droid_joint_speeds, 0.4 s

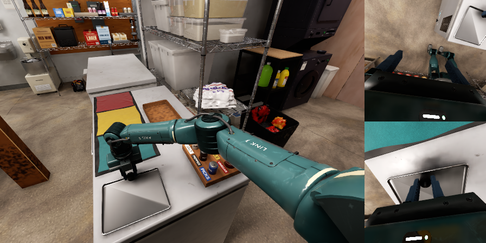R joints 76 3 -95 56 -99 77 -125, 538 -3 880, 1 -1 -100, 0 -100 1, 28. L joints 131 73 -104 121 -66 105 -129, 334 311 1184, 0 -1 -100, 1 -100 1, 110. Torso joints 462. Base. Head -24 36. Camera 110 -36 1406, 74 -33 -58, -41 -91 0

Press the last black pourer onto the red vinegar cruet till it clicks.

[0.28, 0.11, 0.12, 0.28, 0.14, 0.28, 0.11, 1.00, 0.00, 0.00, 0.00, 0.00, 0.00, 0.00, 0.00, 0.00, 0.000, 0.000, 0.000, 0.000, 0.00, 0.00]
